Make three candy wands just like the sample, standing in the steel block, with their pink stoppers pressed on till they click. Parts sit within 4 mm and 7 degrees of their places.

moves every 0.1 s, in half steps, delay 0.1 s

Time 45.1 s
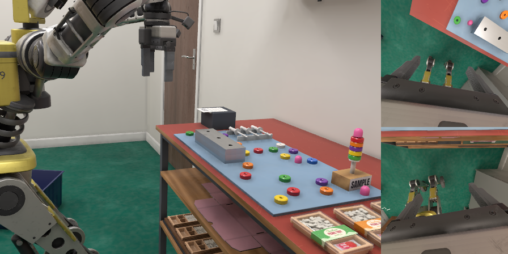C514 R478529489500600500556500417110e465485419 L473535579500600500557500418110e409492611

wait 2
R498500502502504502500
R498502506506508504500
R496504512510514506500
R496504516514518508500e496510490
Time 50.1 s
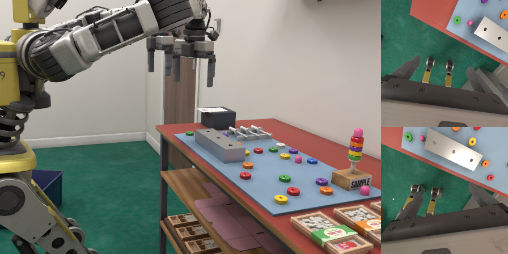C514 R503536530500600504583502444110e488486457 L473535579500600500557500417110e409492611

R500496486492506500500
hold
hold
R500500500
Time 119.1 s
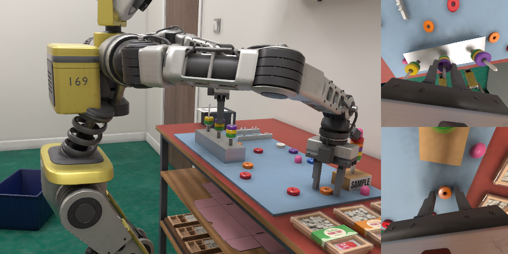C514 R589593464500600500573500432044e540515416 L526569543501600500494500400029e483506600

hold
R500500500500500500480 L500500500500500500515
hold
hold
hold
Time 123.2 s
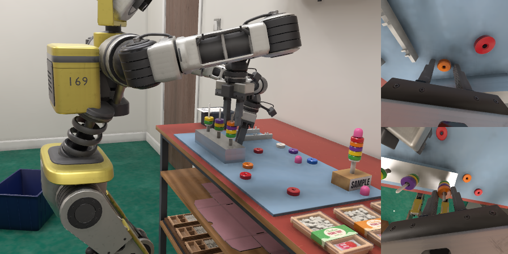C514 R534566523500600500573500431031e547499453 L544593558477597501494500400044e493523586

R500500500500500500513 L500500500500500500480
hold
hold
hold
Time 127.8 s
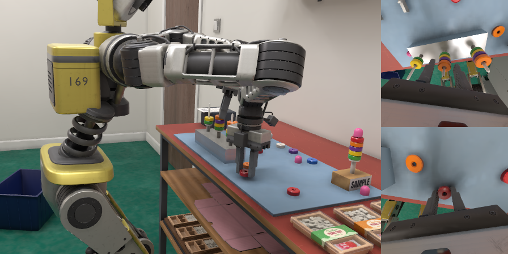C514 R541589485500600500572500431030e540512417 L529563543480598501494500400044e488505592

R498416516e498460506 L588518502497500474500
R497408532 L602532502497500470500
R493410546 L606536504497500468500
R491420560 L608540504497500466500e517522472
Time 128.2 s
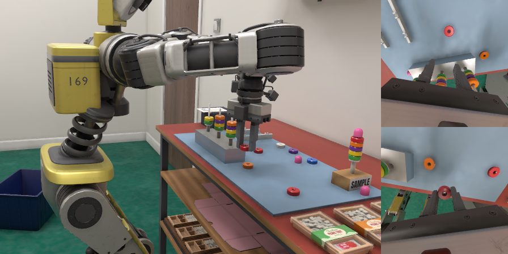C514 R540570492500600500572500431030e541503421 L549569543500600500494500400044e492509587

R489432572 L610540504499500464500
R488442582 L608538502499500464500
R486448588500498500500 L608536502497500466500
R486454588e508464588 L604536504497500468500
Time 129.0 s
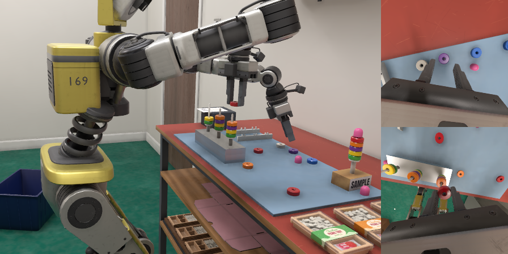C514 R535549523500600499573499431030e544490452 L589582545542591497494500400044e499523569

R498496508
hold
hold
R498522494
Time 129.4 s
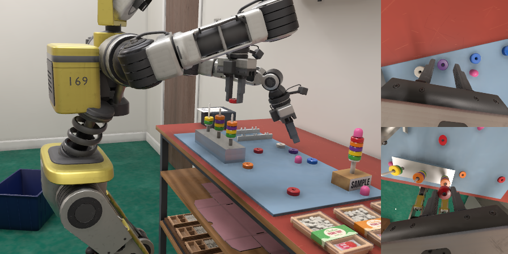C514 R534548524500600499573500432030e544490453 L590583545543590497494500400044e499523568

R496540490
R496538492
R498526498
R500520500
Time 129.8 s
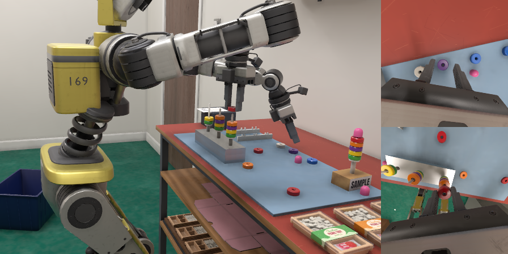C514 R534556523500600499573500431030e545494452 L590583545543590497494500400044e499523568

R500520500
R500524500
R500526500e502506502
R500522500e500500502
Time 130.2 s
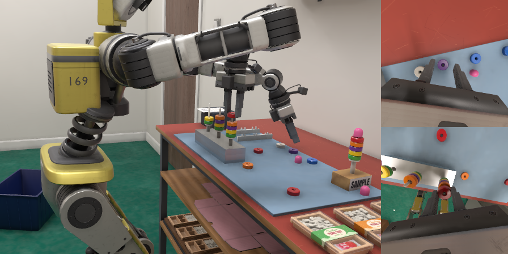C514 R534561523500600499573500432030e546496453 L590583545543590497494500400044e499523568

R500516500e502506500
Re502506498
hold
R500500500
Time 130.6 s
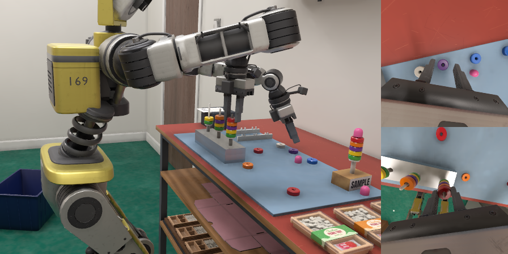C514 R534563523500600500573500432030e546496453 L590583545543590497494500400044e499523568

hold
R500500500500500500514
hold
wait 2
R500496500
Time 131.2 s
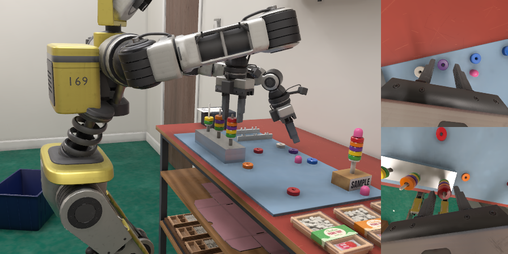C514 R534563523500600500573500432044e546496453 L590583545543590497494500400044e499523568

R500478500500498500500
R504454498502496500500
R516434488502490500500
R534426475504484498500
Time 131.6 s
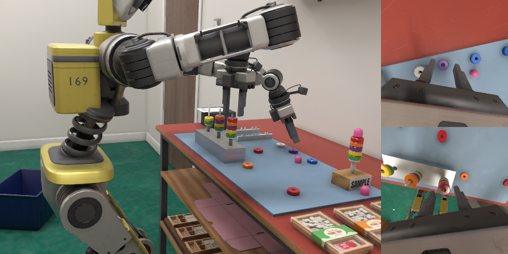C514 R536552521500600501577500436044e545493450 L590583545543590497494500400044e499523568

R557444459504482498500e491488444
R575470445504480500500e493502436
R585490438504480500500
R587500436504480498500
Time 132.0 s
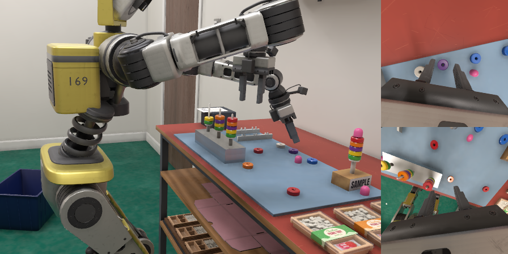C514 R550546511500600504584502446044e544493437 L590583545543590497494500400044e499523568

R587504436504480498500
R587504436504480498500
R587504436504480498500
R587502436504480498500e491512470
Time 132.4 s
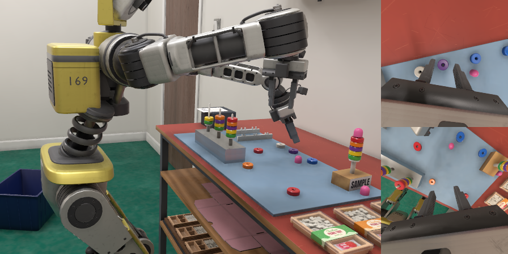C514 R571547495501600508592503461044e542499426 L590583545543590497494500400044e499523568

R587502436504480498500e492508476
R587502436504480496500e496510484
R587504436504480496500e500512492
R587502436504480498500e502508502
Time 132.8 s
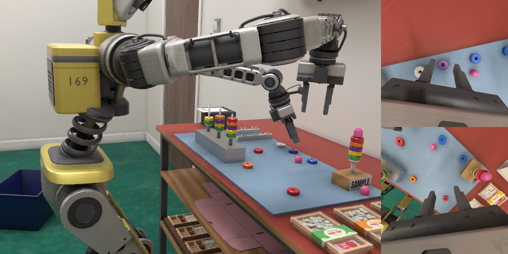C514 R588547483501599511596502473044e541501422 L590583545543590497494500400044e499523568

R587502436504480498500
R583510438504478498500
R575534447504478496500
R563562457504480496500
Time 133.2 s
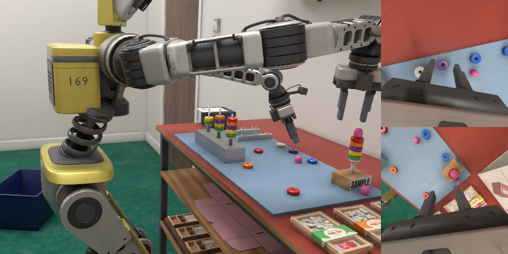C514 R605550470499599515599502489044e543505426 L590583545543590497494500400044e499523568

R545586469504480498500
R528598481504480498500
R516602492504480496500
R508596498504482496500e506538508
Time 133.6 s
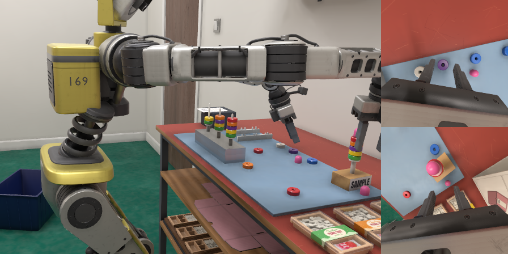C514 R612570464498598518600501504044e546514430 L590583545543590497494500400044e499523568

R504578500502486498500
R502554500502490498500
R500530500
hold
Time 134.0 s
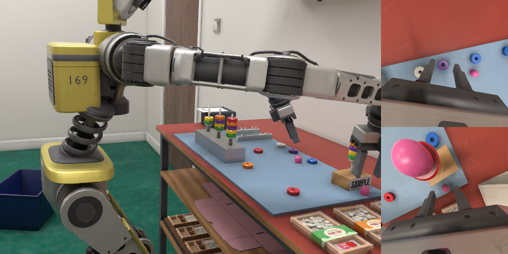C514 R613583464498598519599500511044e546519432 L590583545543590497494500400044e499523568

hold
hold
R502520500498500500492
R502540500
R500542500
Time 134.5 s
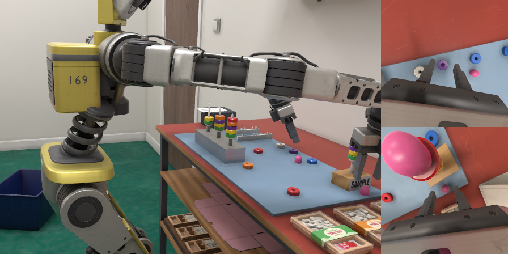C514 R613586464498598518599500511036e546522433 L590583545543590497494500400044e499523568

R500530500
R500520500
R500514500
hold
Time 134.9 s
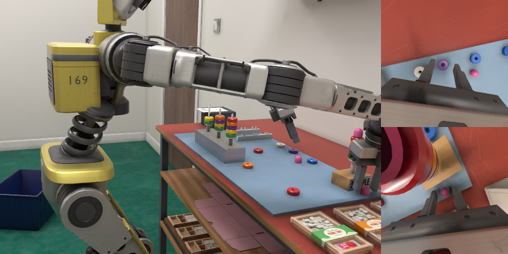C514 R613592464498598518599500511036e546524434 L590583545543590497494500400044e499523568

hold
hold
R500500500500500500464
hold
hold
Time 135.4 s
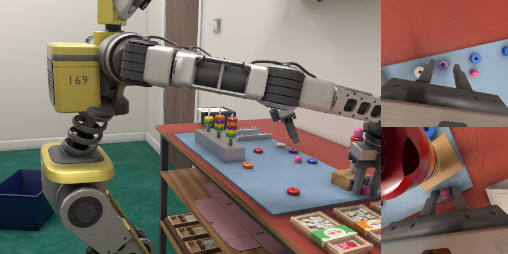C514 R613592464498598518599500511021e546524434 L590583545543590497494500400044e499523568

hold
R500488500
R500466500500502500500
R500440502500506500500
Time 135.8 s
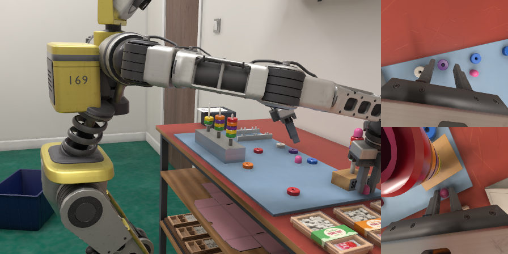C514 R613587464498598518599500510021e546523433 L590583545543590497494500400044e499523568

R498418502500510500500
R494402506500514500500e494450478 Le502500500
R488396508500516502500e490444478
R480396514500516502500
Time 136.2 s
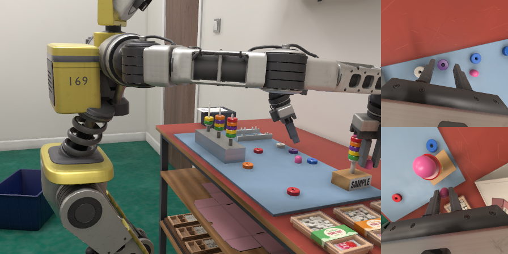C514 R612569466500598518600500501021e545513428 L590583545543590497494500400044e499523568

R474398521500516502500
R463406529500516500500
R453416537500516500500
R439430545500516500500
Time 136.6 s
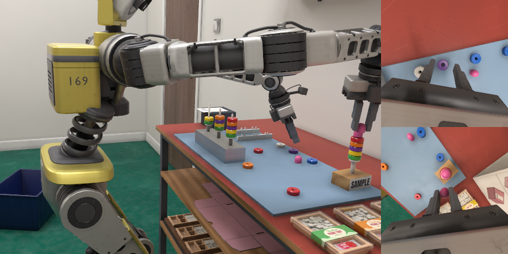C514 R604549471502598518599500489021e542505424 L590583545543590497494500400044e499523568

R429448553500516502500e486476480
R421468560500516502500e488480484
R417488564500516502500e492486490
R415502566502516502500
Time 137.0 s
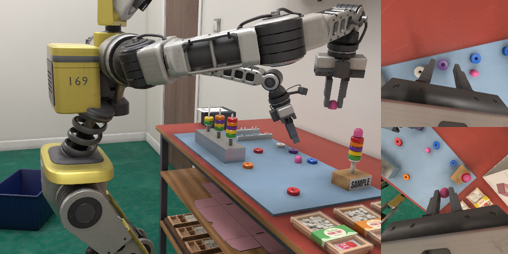C514 R588541484505598517597499477021e540500420 L590583545543590497494500400044e499523568

R415512566502516502500
R415516566502516502500
R415518566500514502500
R415518566500514502500e509486526
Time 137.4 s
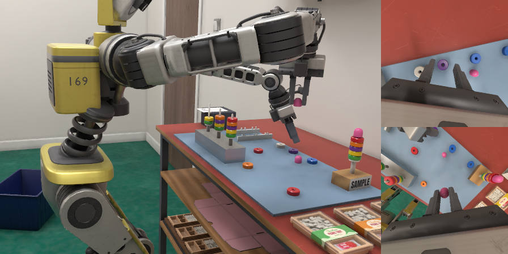C514 R569544498506598517594500466021e540500422 L590583545543590497494500400044e499523568

R415518564500516500500e509480532
R415516564500516500500
R415518564500516502500
R417518564502516502500
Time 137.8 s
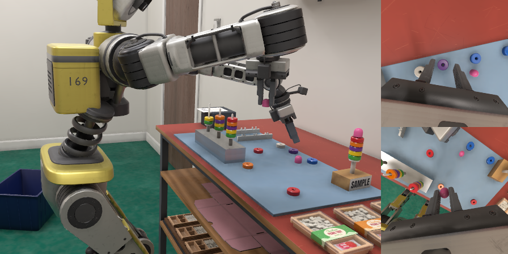C514 R551548512508598516589500455021e543496431 L590583545543590497494500400044e499523568

R421516560502516500500
R433514551500514500500e507482560
R449510539500510502500e503484550
R466506525
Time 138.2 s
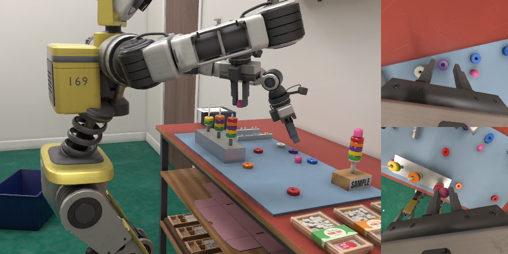C514 R536551523510598515584500446021e545493444 L590583545543590497494500400044e499523568

R486502508500502500500
hold
R502500500
hold
R498504498
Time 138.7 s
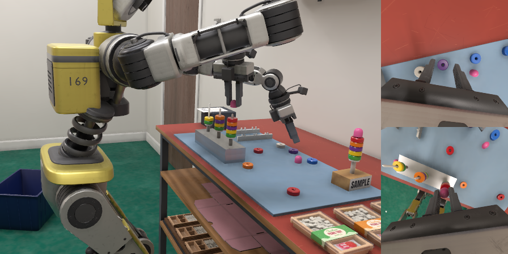C514 R535551524510598515584500445021e545492445 L590583545543590497494500400044e499523568

R496514494
R496520494502500500500
R498520498
R500516500
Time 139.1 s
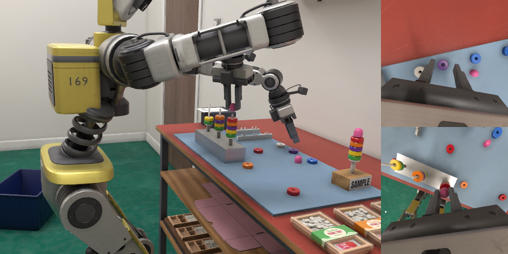C514 R534554523510598516584500445021e545494444 L590583545543590497494500400044e499523568

R500514500
R500512500
R500512500
R500510500
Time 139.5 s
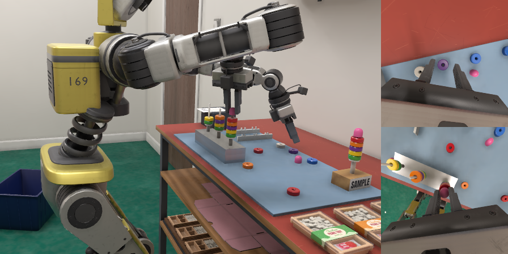C514 R534557523510598516584500445021e546495445 L590583545543590497494500400044e499523568

R500506500
hold
hold
hold
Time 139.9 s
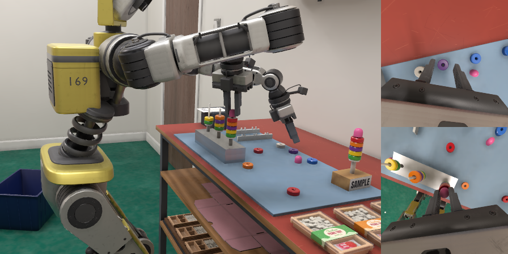C514 R534558523510598516584500445021e546496445 L590583545543590497494500400044e499523568

R500508500
R500514502
R500518500
R500524500
R500524498
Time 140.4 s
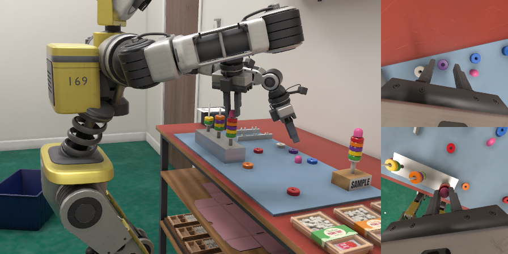C514 R534559524511598517584500445021e546496445 L590583545543590497494500400044e499523568

hold
R500522496
hold
R500512496
R498500494
